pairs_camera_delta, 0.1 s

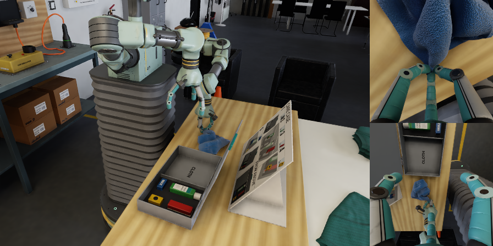R 12 -71 1003, -4 86 51, -66 -41 63, 128, tips 0 -72 147, 62 36 147, -62 36 147. L 93 33 1346, -3 85 52, -53 43 -73, 2, tips 0 9 147, 8 -4 145, -8 -5 147. Base. Camera 737, 4 -86 -51

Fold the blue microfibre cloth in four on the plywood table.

R: position x=+0 y=+0 z=+0 rotation rx=-0.1 ry=+0.0 rz=+0.0 grip=-16 thumb thumb_x=+0 thumb_y=+7 thumb_z=+0 index index_x=-9 index_y=-5 index_z=+0 middle middle_x=+9 middle_y=-5 middle_z=+0 | L: position x=+21 y=-63 z=-11 rotation rx=+3.5 ry=-11.8 rz=-9.6 grip=+39 thumb thumb_x=+0 thumb_y=-32 thumb_z=-23 index index_x=-34 index_y=+20 index_z=-30 middle middle_x=+36 middle_y=+21 middle_z=-36 | base forward=+0 left=+0 turn_left=+0.0
